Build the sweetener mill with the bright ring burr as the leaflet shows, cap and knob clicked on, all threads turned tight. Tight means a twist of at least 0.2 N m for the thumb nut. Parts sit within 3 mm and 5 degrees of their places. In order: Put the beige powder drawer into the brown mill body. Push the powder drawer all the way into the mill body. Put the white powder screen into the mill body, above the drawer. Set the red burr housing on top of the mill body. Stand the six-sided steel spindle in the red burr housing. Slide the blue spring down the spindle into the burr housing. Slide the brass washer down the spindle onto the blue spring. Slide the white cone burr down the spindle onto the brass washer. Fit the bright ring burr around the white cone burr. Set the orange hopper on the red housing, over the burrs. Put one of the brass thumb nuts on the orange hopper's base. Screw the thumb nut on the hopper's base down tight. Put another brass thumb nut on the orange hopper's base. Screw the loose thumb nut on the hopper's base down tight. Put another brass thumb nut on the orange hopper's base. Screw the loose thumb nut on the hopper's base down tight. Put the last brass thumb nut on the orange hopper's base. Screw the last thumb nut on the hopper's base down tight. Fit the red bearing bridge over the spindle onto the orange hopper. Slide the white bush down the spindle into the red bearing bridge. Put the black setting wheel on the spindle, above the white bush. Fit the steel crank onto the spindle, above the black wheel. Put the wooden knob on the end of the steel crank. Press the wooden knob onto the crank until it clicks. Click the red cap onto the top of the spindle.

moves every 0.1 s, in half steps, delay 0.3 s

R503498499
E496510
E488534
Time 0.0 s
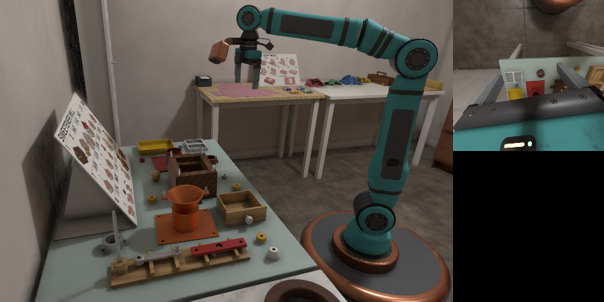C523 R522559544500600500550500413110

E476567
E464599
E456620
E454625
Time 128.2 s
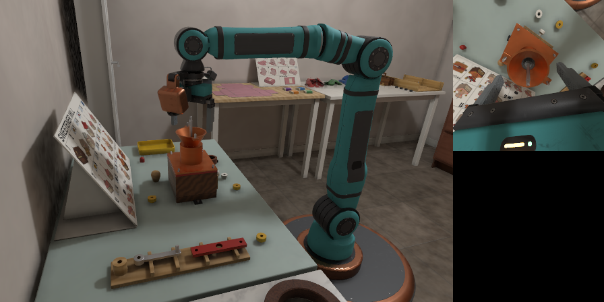C523 R479574467500600500590500457110

R575506503525454493500
R578538505526452495477
R580568504528450496500
R583592501528448498500
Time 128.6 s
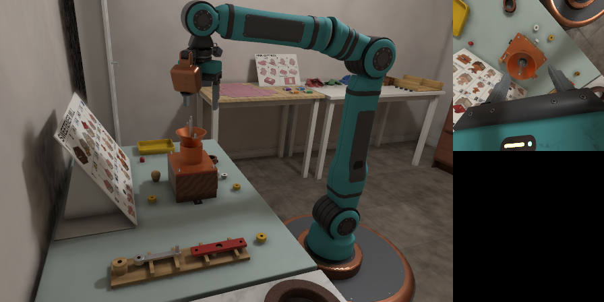C523 R486561467502600509596501472067

R574612500526454501500
R562624502520462503500
R546632501516470502500
R538636500512476502500
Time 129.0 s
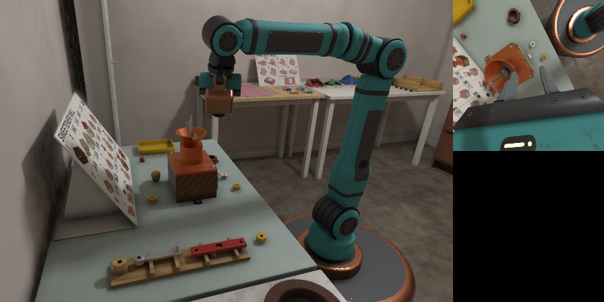C523 R500571468499597526600500503044

R533636501510478502500
R531634501507482504500
R523612500505486504500
R516584501504492501500
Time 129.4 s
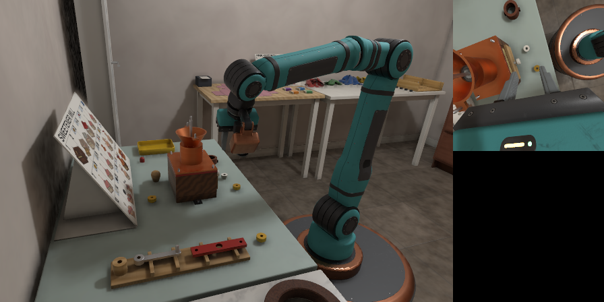C523 R510595468491593536597500524044

R508546501502496501500
R504520499500498500500
hold
hold
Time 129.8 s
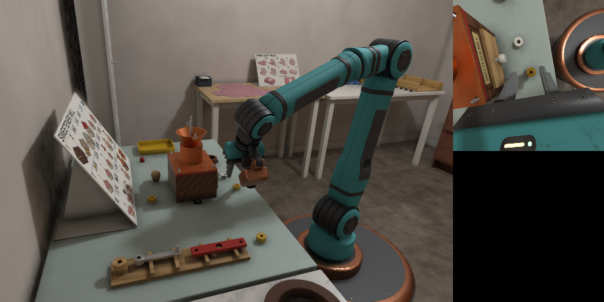C523 R514616468486591540594500533044

hold
hold
hold
hold
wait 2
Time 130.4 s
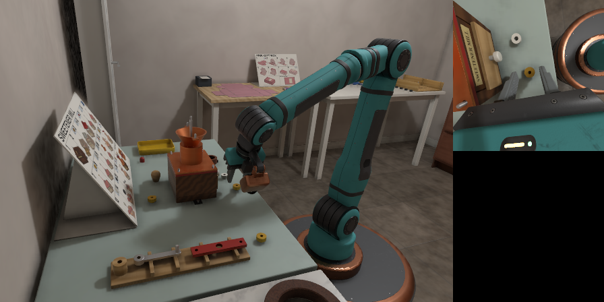C523 R514619468486591540594500534044

hold
R501514503
R501528504
R501538504
R501534503
R502524501
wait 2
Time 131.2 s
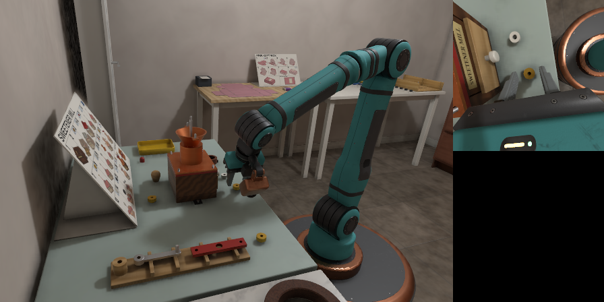C523 R514623468486591540594500534044

hold
R502496501500500500470
hold
hold
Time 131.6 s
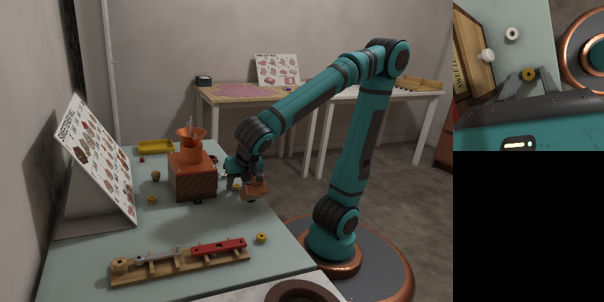C523 R514626468486591540594500534044

hold
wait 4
R499478502500496500500
R496452499500490500500
R486416493499468502500
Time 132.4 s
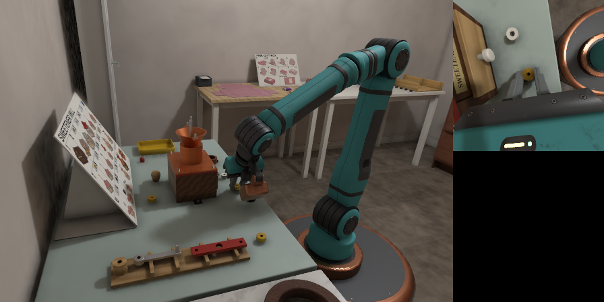C523 R514626468486591540594500534023

R473392485500442500500
R461384480500420500500
R456390477502410501500
R455408473500406503500
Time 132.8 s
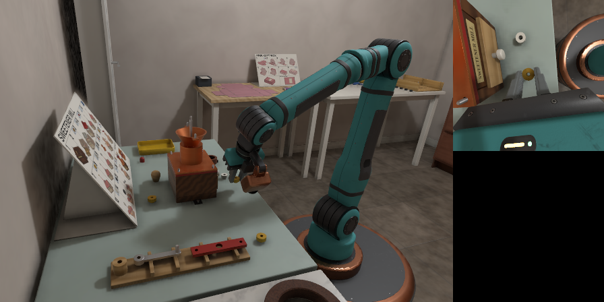C523 R512616467481591537589500545023

R455424471500406503500
R457448472500404503500
R458468472501406502500
R464488474501412502500
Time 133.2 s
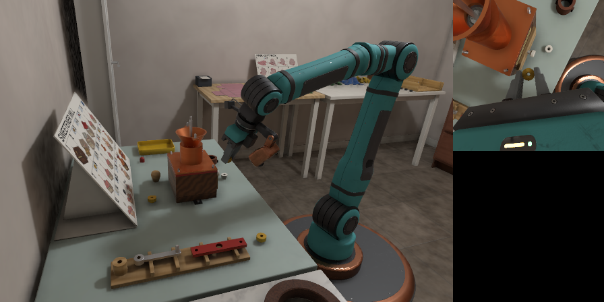C523 R505598463464591522552500585023

R469504475500424502500
R479518483500446500500
R491524491500468500500
R497518495500486500500
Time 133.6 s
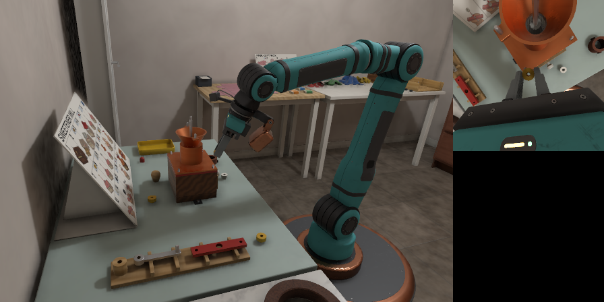C523 R497593458458591500499500600023

R500510500
hold
hold
hold
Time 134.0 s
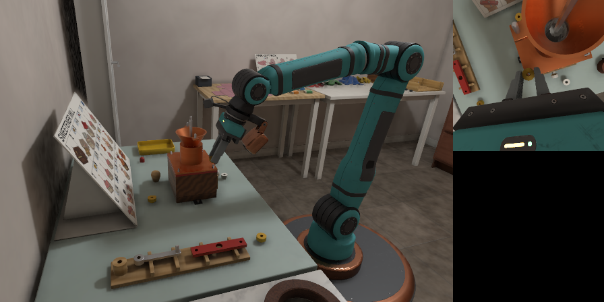C523 R495597456458591491479500598023

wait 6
R502502500
R502506498
R502510498498498500500
R502512498
R502512500
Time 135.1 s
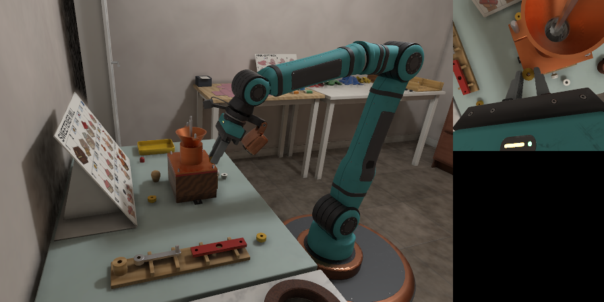C523 R495597456459591491479500598023

R502510500
hold
hold
R502498500
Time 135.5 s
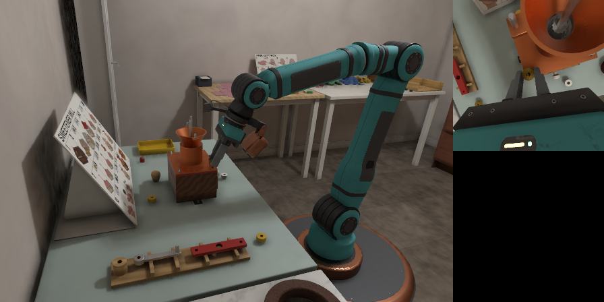C523 R495600455459591490478500598023

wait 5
R502498500500526500500
R502498500500552500500
R502498500500572500500
R504498500498574500500
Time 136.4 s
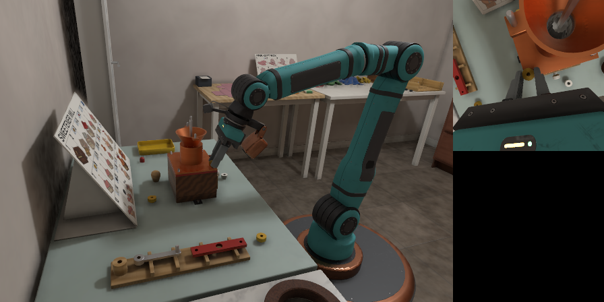C523 R495600456459591491479500598023

R504500502498574500500
R502500502498570500500
R502498501498550501500
R503500501498524501510
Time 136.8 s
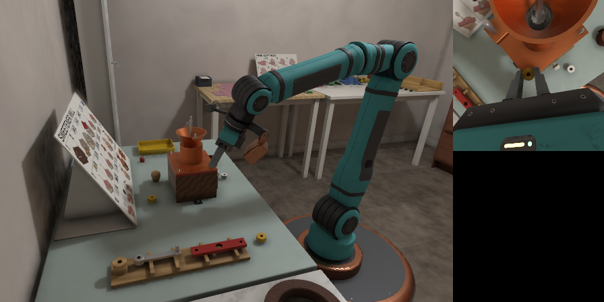C523 R495600456459591509521500598023

R503500501498506501509
hold
hold
R500498500
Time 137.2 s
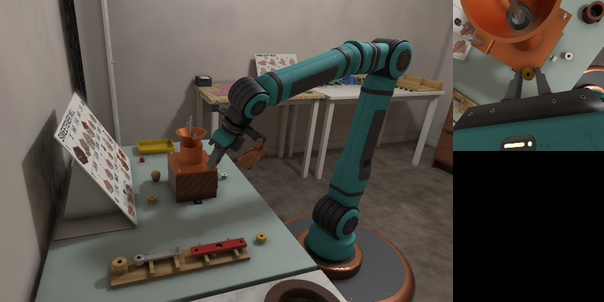C523 R495600456462591520547500589033

R489502501
R481504503
R494506497
R513502486
R530498480
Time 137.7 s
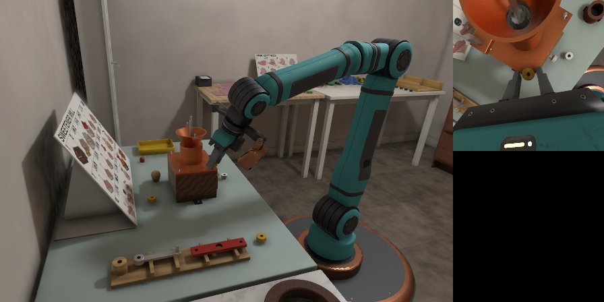C523 R495601456462591519546500589032

R532496474500500500500
R522496468
R507496462
R488498461
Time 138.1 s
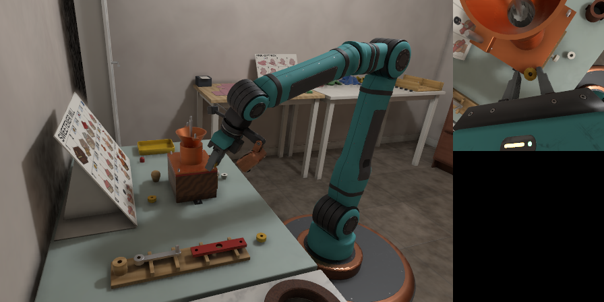C523 R496602454462591520547500589033

R473498467
R467498486
R465498503
R464496517
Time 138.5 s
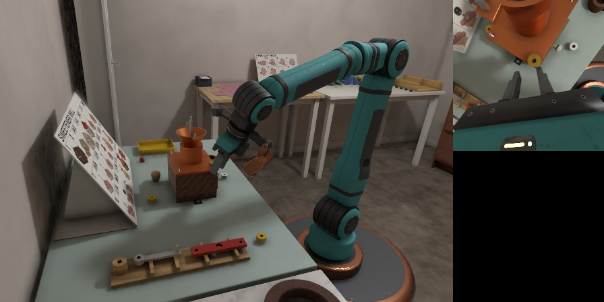C523 R497602449463591520547500588032

R465496523
R469496528
R477496533
R491496539
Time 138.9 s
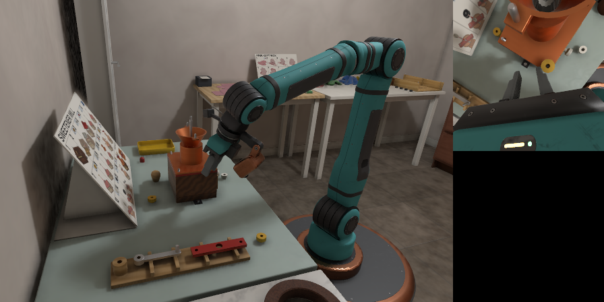C523 R491602447463591519547500588032

R508496541
R526496536
R534498523
R541498506
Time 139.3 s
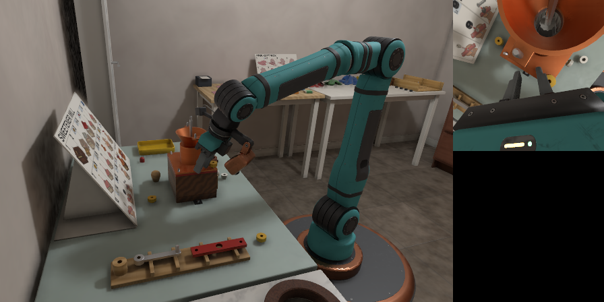C523 R486602451462591519546501589031

R544498489
R542498481
R535498477
R528498472
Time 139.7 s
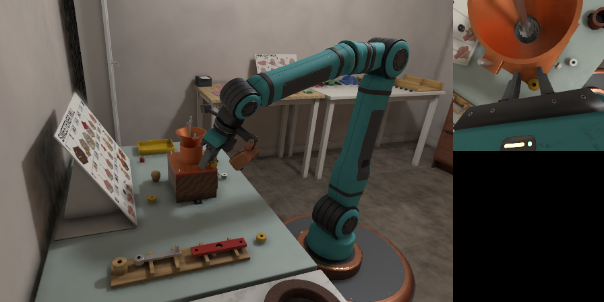C523 R490602457462590519546500589033

R516498467
R502498461
R486498462
R472498477
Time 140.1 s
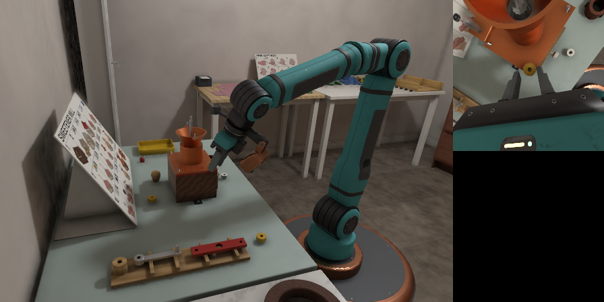C523 R497602453462591520547500588034

R467496493
R463496506
R462496518
R466496525
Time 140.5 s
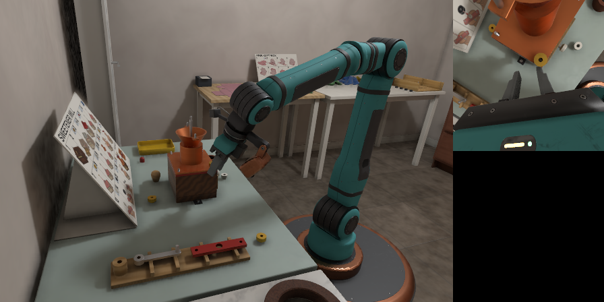C523 R495602446463591520547500588032

R472496528
R484496533
R499496537
R514496540
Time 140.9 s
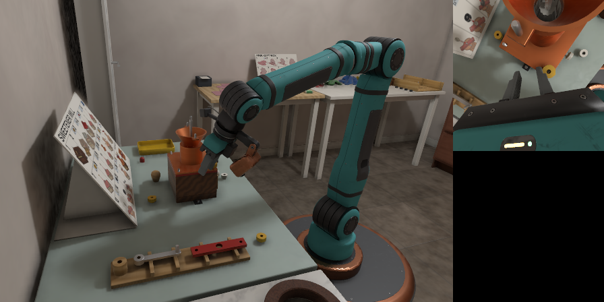C523 R489602448463591519547500589032

R527496534
R536498517
R543500500
R543500487
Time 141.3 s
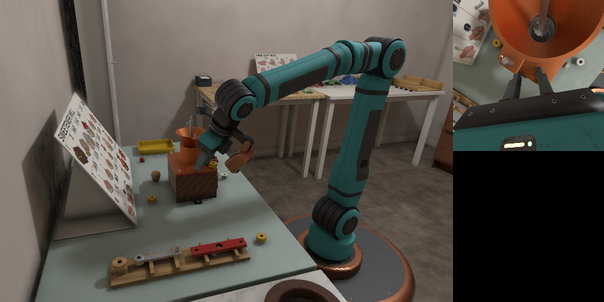C523 R487602454462591519546501589031

R540498481
R534498491
R525498505500500500495
R496498522
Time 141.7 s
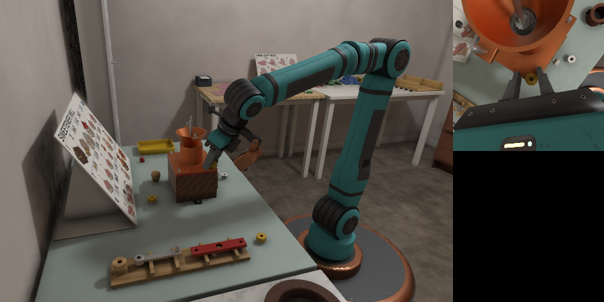C523 R493602456462590520546500589033

R466498529
R459498517
R476498501500502500500
R515498481
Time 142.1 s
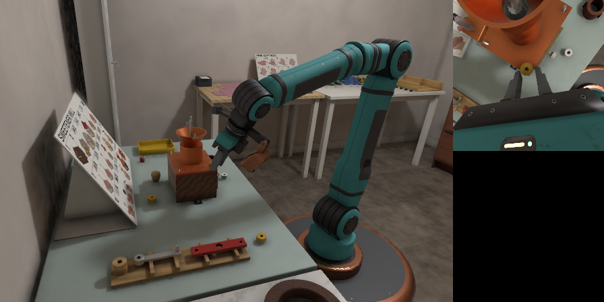C523 R497602456462590520546500589029

R542496473
R547496482
R528496501
R491498521
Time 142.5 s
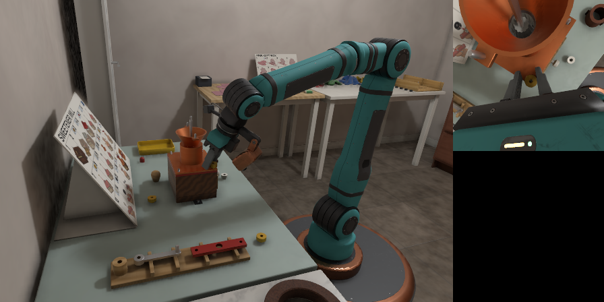C523 R493602456463591520547500588029

R461498530
R457498518
R476498501
R513498482
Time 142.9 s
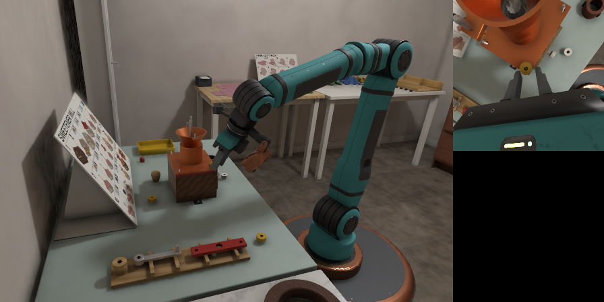C523 R496602456462590520546500589029

R542498473
R547496482
R528496501
R489498522
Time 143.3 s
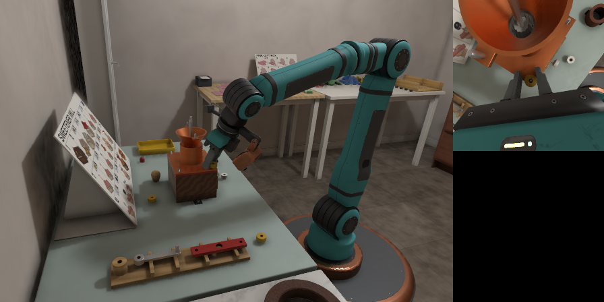C523 R492602457463591520547500588029

R463498529500496500504
R472498515500482500500
R496500497500464500500
R515498489500450500500
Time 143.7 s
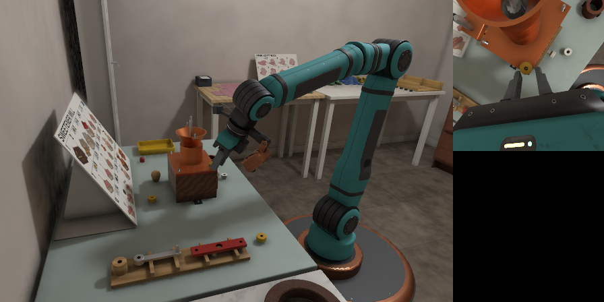C523 R497601455462590520546500589029

R511496491501448502500
R504496499501464502500
hold
R502498500500494500500
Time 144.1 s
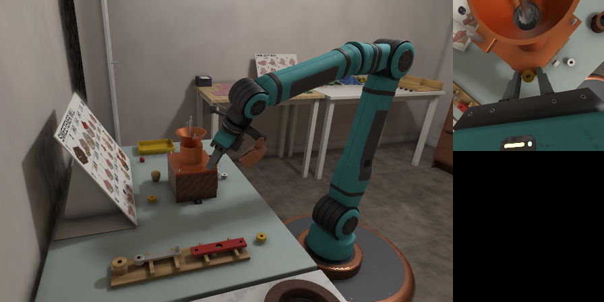C523 R495602456460591512530500596032

R502498500
hold
R502498502500500500482
hold
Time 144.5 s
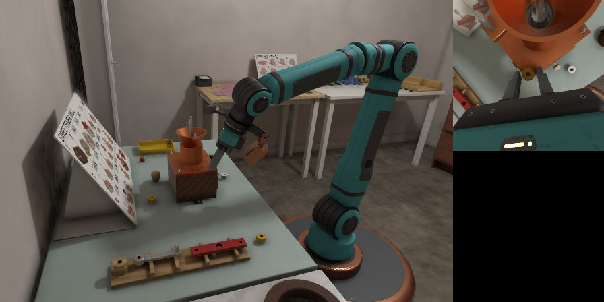C523 R495601456458591506513500599032

hold
hold
R502498500500504500500
R502498500500516500500
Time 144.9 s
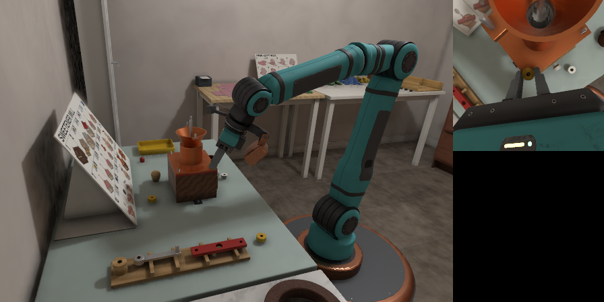C523 R495602456458591506513500599024

R502498502500530500500
R502498502500532500500
R502498502500526500500
R502498501498522501500
R501498502498520501500
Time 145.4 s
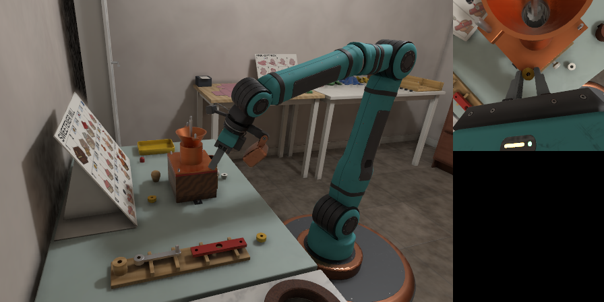C523 R495602456459590510524500597024

R503498501500500500500
hold
hold
hold
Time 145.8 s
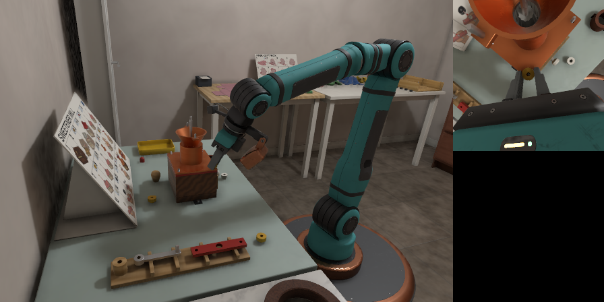C523 R495602456460591515535500594023

hold
R503498501500498500511
hold
hold
hold
